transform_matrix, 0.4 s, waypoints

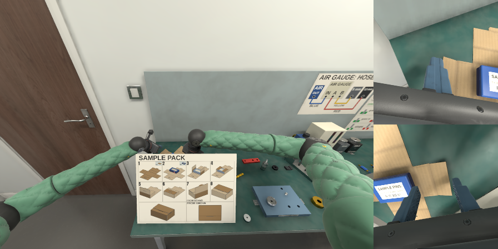R 647 -111 55, 12 12 -98, -69 -70 -17, 55. L 814 72 50, 57 -48 -67, -69 -72 -7, 0. Base. Camera 151 -14 649, 83 -13 -54, -15 -99 0
right matrix: 0.715 -0.688 0.124 0.647 -0.700 -0.704 0.121 -0.111 0.004 -0.173 -0.985 0.055; gripper: 0.055
left matrix: 0.447 -0.691 0.567 0.814 -0.501 -0.719 -0.482 0.072 0.741 -0.068 -0.668 0.050; gripper: 0.000
base: 0.000 0.000 0.000

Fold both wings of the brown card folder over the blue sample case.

right matrix: 0.719 -0.685 0.122 0.665 -0.695 -0.708 0.121 -0.120 0.003 -0.172 -0.985 0.019
left matrix: 0.441 -0.691 0.573 0.807 -0.506 -0.719 -0.477 0.072 0.741 -0.079 -0.667 0.018
